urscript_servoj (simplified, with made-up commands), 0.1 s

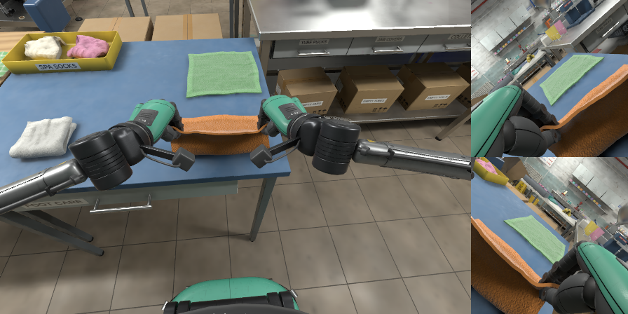R joints 62 62 -78 135 7 -60 75, 478 -106 891, 39 10 -91, 88 23 41, 0, tips 15 41 125, 22 51 126, 5 50 125, -13 47 122, -28 49 109. L joints 46 57 -62 135 5 -63 67, 480 99 893, 40 -10 -91, -89 21 -42, 0, tips 17 -41 124, 22 -52 126, 4 -48 126, -12 -47 122, -28 -49 109. Torso joints 227. Base. Head -5 47. Camera 140 -6 1266, 57 -5 -82, -8 -100 1
right: servoj([1.0853, 1.0899, -1.3564, 2.3647, 0.1154, -1.0536, 1.3087])
right: rq_move(255)
right: set_thumb([0.015, 0.041, 0.125])
right: set_index([0.022, 0.051, 0.126])
right: set_middle([0.005, 0.050, 0.125])
right: set_ring([-0.013, 0.047, 0.122])
right: set_little([-0.028, 0.049, 0.109])
left: servoj([0.8061, 0.9997, -1.0760, 2.3579, 0.0850, -1.1079, 1.1772])
left: rq_move(255)
left: set_thumb([0.017, -0.041, 0.124])
left: set_index([0.022, -0.052, 0.126])
left: set_middle([0.004, -0.048, 0.126])
left: set_ring([-0.012, -0.047, 0.122])
left: set_little([-0.028, -0.049, 0.109])
set_torso([0.227])
set_base([0.000, 0.000, 0.0000])
set_head([-0.0804, 0.8204])

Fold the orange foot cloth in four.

right: servoj([1.1807, 1.0399, -1.3279, 2.2907, 0.3824, -1.0862, 1.1723])
right: set_thumb([0.021, 0.080, 0.102])
right: set_index([0.018, 0.027, 0.114])
right: set_middle([0.005, 0.039, 0.119])
right: set_little([-0.028, 0.050, 0.109])
left: servoj([0.9068, 0.9523, -1.0515, 2.2891, 0.3228, -1.1636, 1.0582])
left: set_thumb([0.021, -0.080, 0.102])
left: set_index([0.019, -0.028, 0.114])
left: set_middle([0.006, -0.036, 0.118])
set_base([0.000, 0.000, -0.0001])
